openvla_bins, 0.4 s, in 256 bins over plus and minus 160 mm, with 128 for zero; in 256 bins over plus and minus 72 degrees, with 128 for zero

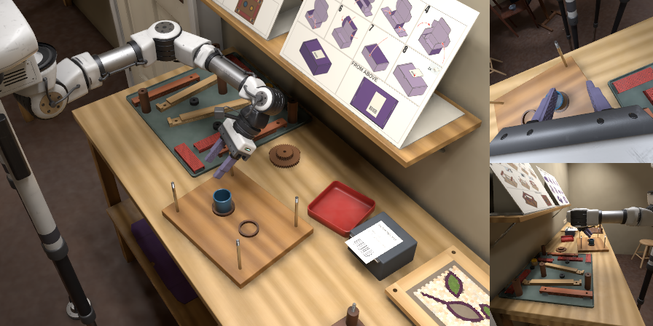R -78 7 1541, -61 72 34, -37 -64 67, 56. Base. Camera 2018, -4 -71 -70

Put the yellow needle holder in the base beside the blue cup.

130 100 149 130 161 163 130 128 128 128
